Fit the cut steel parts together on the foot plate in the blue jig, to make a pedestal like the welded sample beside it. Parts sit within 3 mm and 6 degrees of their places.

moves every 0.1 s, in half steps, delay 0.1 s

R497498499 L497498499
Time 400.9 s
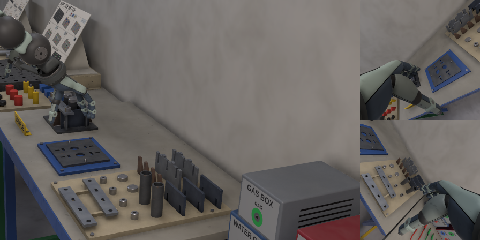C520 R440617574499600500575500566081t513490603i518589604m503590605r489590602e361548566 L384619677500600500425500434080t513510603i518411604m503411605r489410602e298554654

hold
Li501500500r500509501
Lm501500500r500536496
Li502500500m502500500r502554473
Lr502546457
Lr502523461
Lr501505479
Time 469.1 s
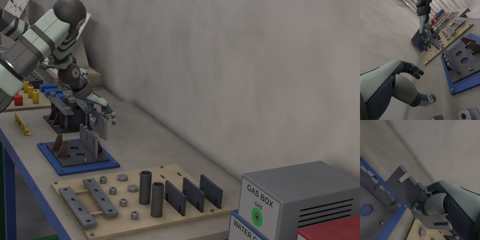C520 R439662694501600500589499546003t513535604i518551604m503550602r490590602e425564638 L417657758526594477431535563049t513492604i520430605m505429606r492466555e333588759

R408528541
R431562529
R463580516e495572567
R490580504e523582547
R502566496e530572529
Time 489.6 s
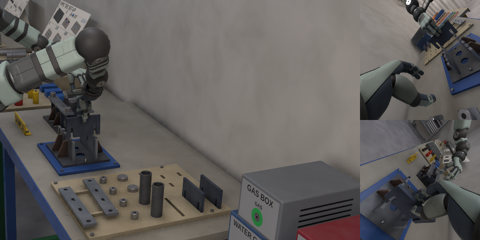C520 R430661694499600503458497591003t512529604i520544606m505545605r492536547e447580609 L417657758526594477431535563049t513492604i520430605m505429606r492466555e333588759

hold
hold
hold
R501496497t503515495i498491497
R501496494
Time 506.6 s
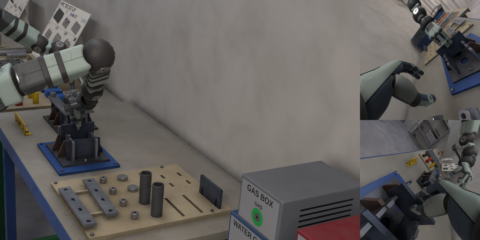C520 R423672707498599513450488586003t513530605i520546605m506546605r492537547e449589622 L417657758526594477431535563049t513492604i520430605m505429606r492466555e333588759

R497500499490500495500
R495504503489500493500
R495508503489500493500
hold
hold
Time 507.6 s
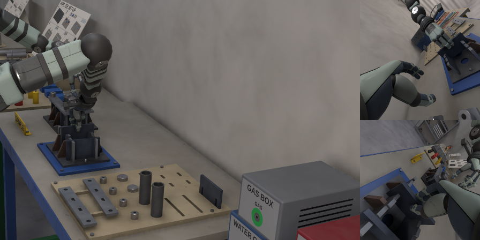C520 R423674707502600504450498586003t513530605i520546605m506546605r492537547e446586628 L417657758526594477431535563049t513492604i520430605m505429606r492466555e333588759

R498498497
R498502497499500498500t502517494m499490495e503512505
R498508497e503512505
R499514498
R499516498
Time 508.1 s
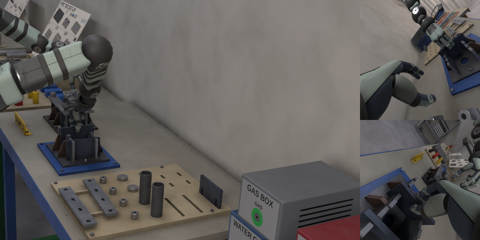C520 R423675707503600503450499587003t514530605i520546605m506545605r492537547e447588628 L417657758526594477431535563049t513492604i520430605m505429606r492466555e333588759

R498516497
R498514497
R498512497
R498506497
hold
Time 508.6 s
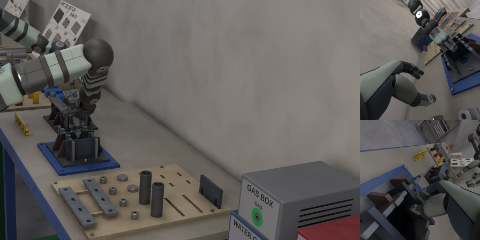C520 R423680707503600503450499587003t514530605i520546605m507545606r492537547e447591630 L417657758526594477431535563049t513492604i520430605m505429606r492466555e333588759

hold
R498498497t501513495i499495498m498492496
Rt500505499i500498500m499497499
Rt500499500i500501500m500501500
hold
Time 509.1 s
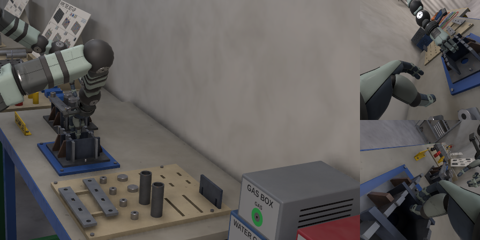C520 R423681707503600503450499586004t514530605i520546605m506545606r492537547e447591630 L417657758526594477431535563049t513492604i520430605m505429606r492466555e333588759

R501496497i500501500m501501500
R501492497t500500499i500501500m500501500
R500476496502502499500t500497500i500503500m500503500
R505458492502504499500t500494499i500506499m500508499r500499502
R530442476500514500500t499491500i500509500m499510500r500498505
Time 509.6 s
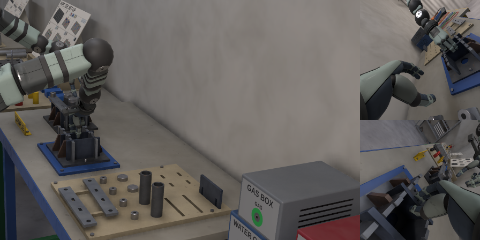C520 R423679707504600504450499587008t514528605i520548606m507548606r492537547e447590629 L417657758526594477431535563049t513492604i520430605m505429606r492466555e333588759

R559438456498524501500i500509500m499510500r500497505
R587454438498534501500t499496500m499506500r500498506
R602472429501542502500e511496408
R609486425501546502500r500500503e510510411
R609494425501546502500e504512420
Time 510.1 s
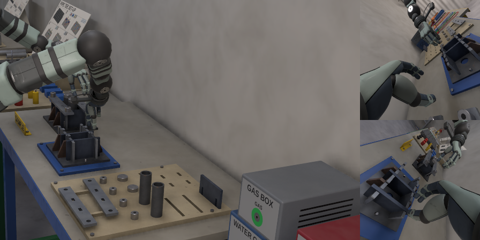C520 R441666696503600503474498596027t513520605i520559605m506559605r492533554e448582610 L417657758526594477431535563049t513492604i520430605m505429606r492466555e333588759

R607498426500544500500e500514429
R607498426498544501500
R607498426498546501500
R608496427500546500500
R608498427501546502500
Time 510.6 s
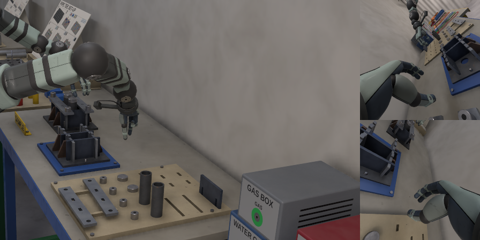C520 R470666675503600501516499599027t512519605i520559605m506559605r492534555e448586590 L417657757526594477431535563049t513492604i520430605m505429606r492466555e333588759

R608498427501544502500
R607498426500544500500e501516483
R607496426500546500500e504516491
R607498426500546500500e507516503
R606500428500546500500
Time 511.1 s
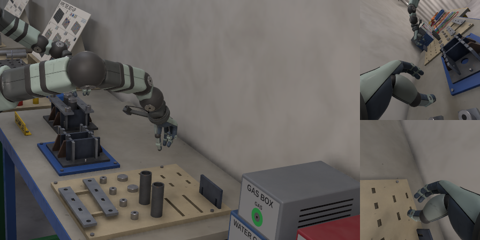C520 R497666657501600501552499585027t512519605i520559605m506559605r492534555e447590583 L417657757526594477431535563049t513492604i520430605m505429606r492466555e333588759

R605506430499544503500
R603512431501544502500
R589528439500538500500
R572542453500530500500
R543546471500520500500
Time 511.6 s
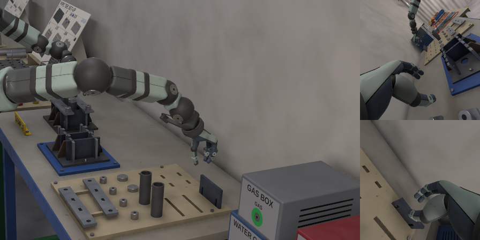C520 R528669636500600500584500554027t512519605i520559605m506559605r492534555e451595589 L418657757526594477431535563049t513492604i520430605m505429606r492466555e333588759

R516540488
R501522497
hold
hold
R497498499
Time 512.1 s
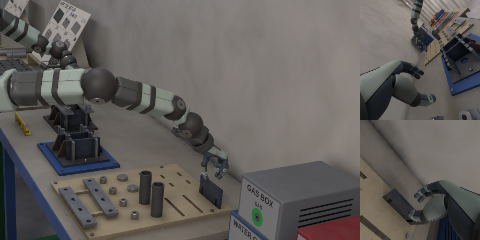C520 R535678632499600500589500546027t512519605i520559605m506559605r492534555e453601594 L417657757526594477431535563049t513492604i520430605m505429606r492466555e333588759

hold
R497500499t500502500i499498500m500498500
R496508498t500506500i499495500m500495500
R496518498499502498500
R497526499t500505500i500495500m500495500
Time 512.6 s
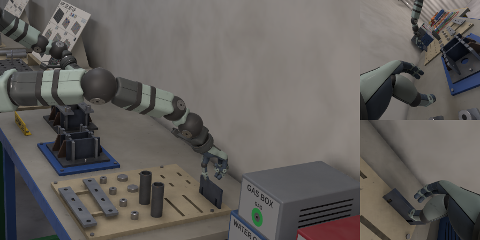C520 R535679632500600500588500547024t513521605i520557605m506558605r492534555e453602594 L418657757526594477431535563049t513492604i520430605m505429606r492466555e333588759

R498526501500500500500t500504500i500495500m500495500
R497522499t500504500i500495500m500495500
R497516499t500505500i500495500m500494500
Rt500505500i500495500m500494500
R497500499t500500499i500494500m500494500
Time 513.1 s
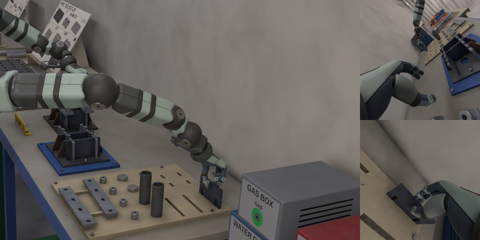C520 R535685632500600499589500546010t513528605i520550606m506550605r492534555e454606595 L418657757526594477431535563049t513492604i520430605m505429606r492466555e333588759

Rt500499500i500494500m500494500
Rt500504499i500498499m499498499
Rt501513497i499497498m499497498r500500499
Rt502520493i499496497m499495496r500500497
Rt502520493i498493497m499493496
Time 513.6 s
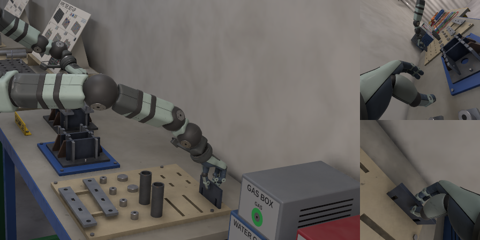C520 R535686632500600500589500546005t513528605i520546606m505546606r492534555e454606595 L418657757526594477431535563049t513492604i520430605m505429606r492466555e333588759

Ri498491496m499491495
Rr500500498
Rr500500498
R497494499r500500498
R496490498
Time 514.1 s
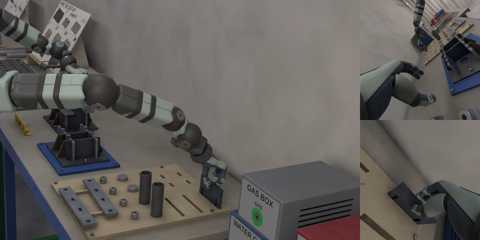C520 R535686632500600500589500546003t512531604i520546605m504546605r492534551e454606595 L417657757526594477431535563049t513492604i520430605m505429606r492466555e333588759

R497486499r500500498
R497478499
R492460503
R485444507500496500500r500501499
R462430526500486500500
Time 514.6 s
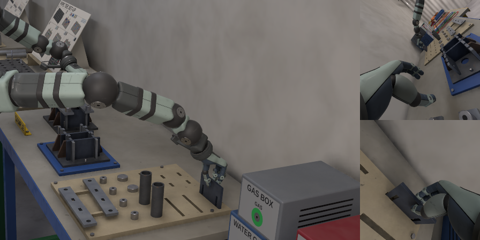C520 R534682632500600500589500546003t512531604i520546605m504546605r492534549e454603594 L418657757526594477431535563049t513492604i520430605m505429606r492466555e333588759

R436430545499476498500e485456472
R413440562499468498500
R400456570500464500500r500501499
R395468573500462500500
R394476576500460500500
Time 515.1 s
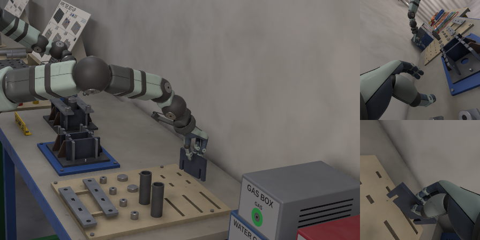C520 R517668645500600500576500565003t512531604i520546605m504546605r492535548e449592586 L417657757526594477431535563049t513492604i520430605m505429606r492466555e333588759

R395478578500460500500
R395478578500460500500e499484517
R394478576500460500500
R393478574499462503500
R394478576499462503500
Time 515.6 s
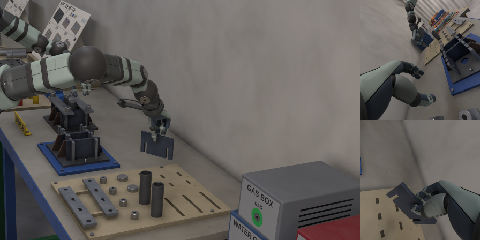C520 R489662666501600500547500589003t512531604i520546605m504546605r492536547e447586587 L418657757526594477431535563049t513492604i520430605m505429606r492466555e333588759

R394480576500460500500
R394480576500460500500
R394478576500460500500e501486561
R394478576500460500500
R396480575501462502500
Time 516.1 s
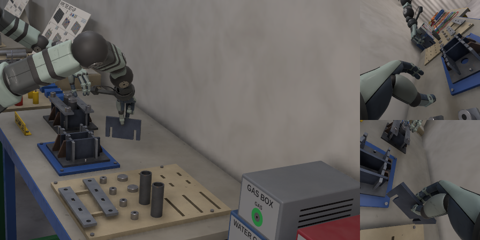C520 R461657688500600499511501599003t512531604i520546605m504546605r492536547e447580600 L417657758526594477431535563049t513492604i520430605m505429606r492466555e333588759

R394480576501462502500t501517493r500501500
R394480576500460500500
R396486575500460500500
R398494571500462500500
R408512565503466501500e484520583
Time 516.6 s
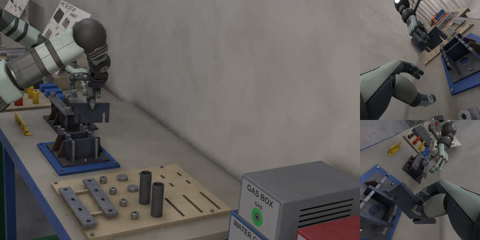C520 R433653709500600499474501597003t512531604i520546605m504546605r492536547e442575622 L417657758526594477431535563049t513492604i520430605m505429606r492466555e333588759

R426528551503472501500
R457536529501484502500
R483534511500492500500
R494520499
hold
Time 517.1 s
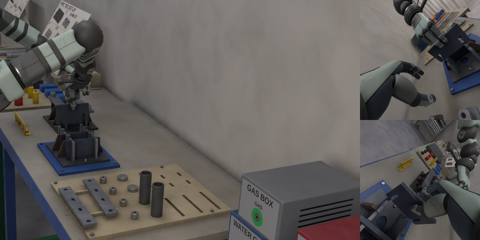C520 R417661721500600499454501589003t512531604i520546605m504546605r492537547e439581638 L417657758526594477431535563049t513492604i520430605m505429606r492466555e333588759

R500496496
hold
hold
hold
hold
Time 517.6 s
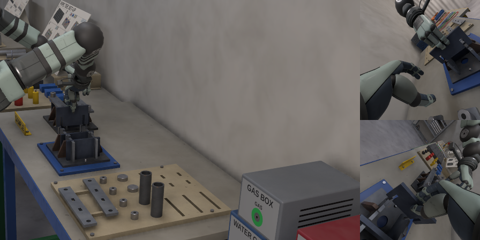C520 R416662721500600500454500589003t512531604i520546605m504546605r492537547e439581638 L417657758526594477431535563049t513492604i520430605m505429606r492466555e333588759

hold
R497498495504500500500
R496498493507500500500
R496500493
hold
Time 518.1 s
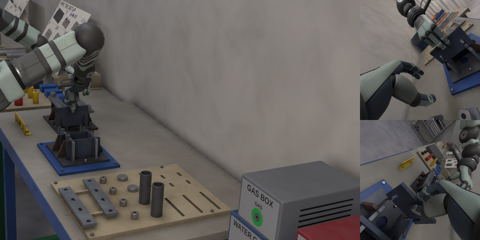C520 R416663721500600502454498589003t512531604i520546605m504546605r492537547e440582637 L417657758526594477431535563049t513492604i520430605m505429606r492466555e333588759

R499502498
R499506498
R501512497
R500516496
R500520496
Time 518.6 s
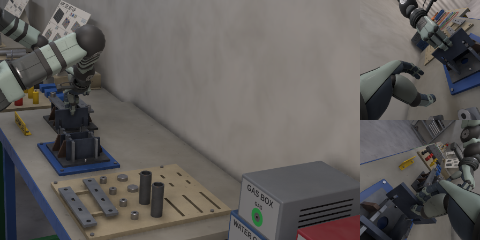C520 R416665721500600503454498589003t512531604i520546605m504546605r492537547e440583638 L417657758526594477431535563049t513492604i520430605m505429606r492466555e333588759

R500520496
R501518497510500505500
R499514498518500510500
R500510496514500508500
R500504496
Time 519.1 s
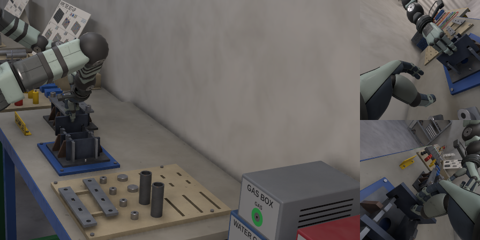C520 R416671721496600509454490588003t512531604i520546605m504546605r492537547e444589637 L417657758526594477431535563049t513492604i520430605m505429606r492466555e333588759

R498500494
R500498493
R502498492
R502498492
R500498496496500498500
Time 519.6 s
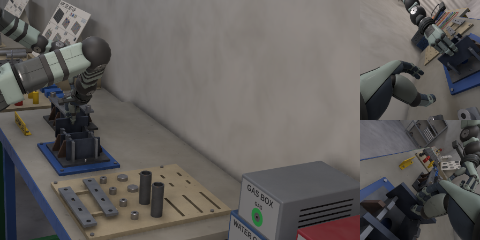C520 R416673721495599511454488588003t512531604i520546605m504546605r492537547e445591635 L417657758526594477431535563049t513492604i520430605m505429606r492466555e333588759

R497500499490500495500
R497504502489500493500
R497506502489500493500
R497502499
hold
